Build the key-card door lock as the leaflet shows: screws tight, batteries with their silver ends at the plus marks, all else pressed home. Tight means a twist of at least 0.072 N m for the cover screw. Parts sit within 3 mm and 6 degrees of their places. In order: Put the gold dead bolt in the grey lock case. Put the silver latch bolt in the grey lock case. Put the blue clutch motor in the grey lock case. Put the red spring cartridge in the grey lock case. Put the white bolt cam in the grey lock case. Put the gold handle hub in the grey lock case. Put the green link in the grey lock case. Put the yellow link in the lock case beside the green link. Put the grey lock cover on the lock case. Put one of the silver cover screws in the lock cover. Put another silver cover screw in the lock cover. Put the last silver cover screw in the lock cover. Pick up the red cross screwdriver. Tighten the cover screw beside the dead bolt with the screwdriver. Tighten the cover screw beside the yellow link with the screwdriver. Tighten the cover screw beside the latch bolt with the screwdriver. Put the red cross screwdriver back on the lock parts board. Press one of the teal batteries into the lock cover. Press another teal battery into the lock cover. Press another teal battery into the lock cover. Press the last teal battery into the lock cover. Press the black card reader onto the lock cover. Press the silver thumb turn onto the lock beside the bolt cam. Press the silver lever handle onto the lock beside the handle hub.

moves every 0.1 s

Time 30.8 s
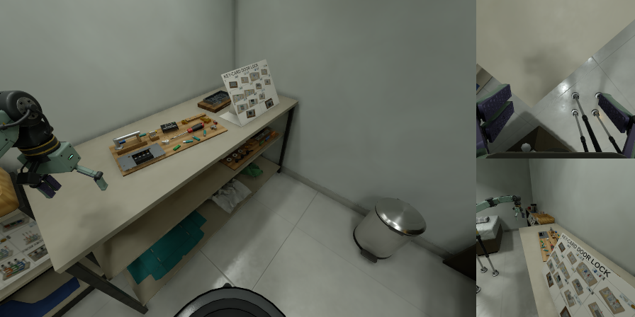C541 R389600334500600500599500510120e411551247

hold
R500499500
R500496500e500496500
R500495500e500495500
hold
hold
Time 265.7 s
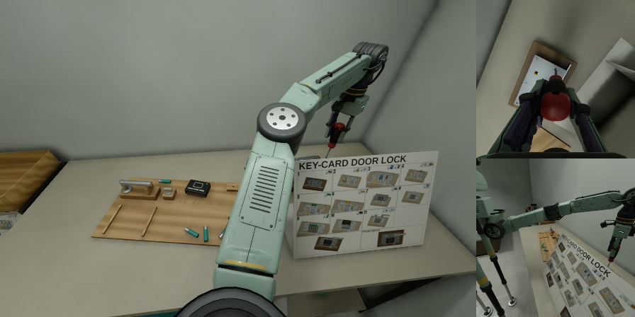C541 R587590390501600500553500415031e521551331

R501502502500562501500
R501502502500563501500
R500502502500562500500e504501501
R500502502500562500500
R501502502500562500500
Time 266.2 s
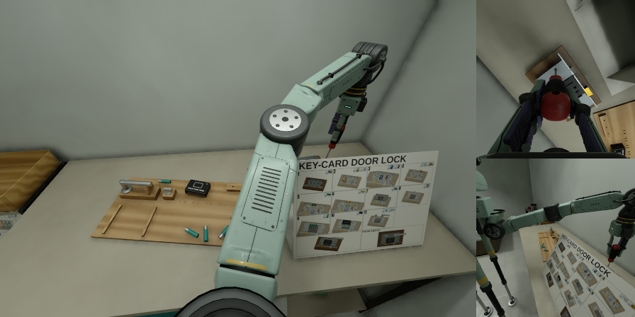C541 R587590390500600500446500416031e523552331

R501501502500562500500e504501499
R501501501500561500500
R502501501500557500500
R502501499501537501500
hold
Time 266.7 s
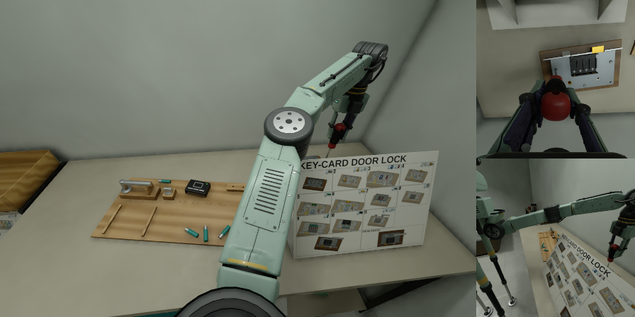C541 R588590391500600500400500499031e525552331

R500501500500503500500
hold
hold
R500498500
R499496500500495500500
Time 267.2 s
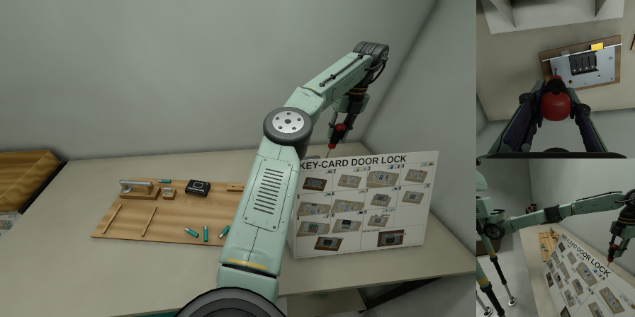C541 R588590391500600500400500502031e525552331

R499496500500474500500e501494499
R498497500500452500500e499496500
R498499500500440500500
R498500499500439500500e496498501
R498500498500438500500
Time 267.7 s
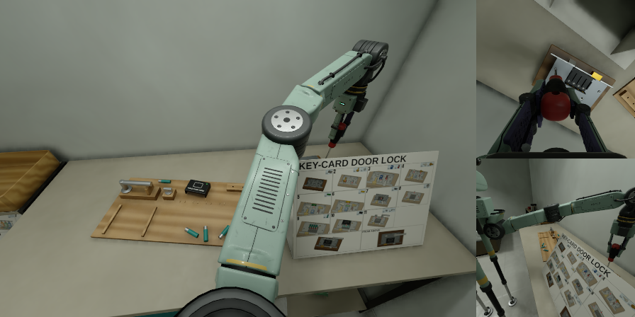C541 R587589391500600500430500429031e523551331

R499499497500439500500
R499500498499438500500e498498500
R500500499499439500500
R500500498500438500500
R500500497500438500500e497497500
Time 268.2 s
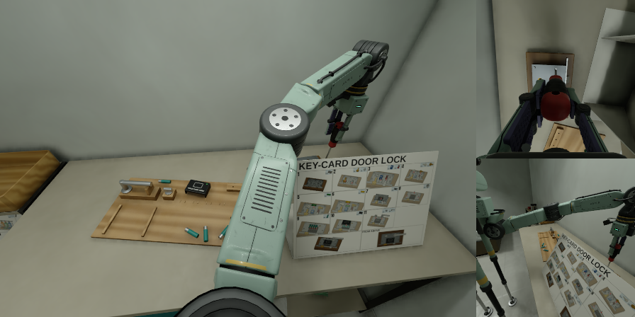C541 R587589390500600500534500406031e522551331

R501500498500439500500
R502499499500439500500
R503499498500439500500e502497499
R502500499500439500500
R502499500500437500500
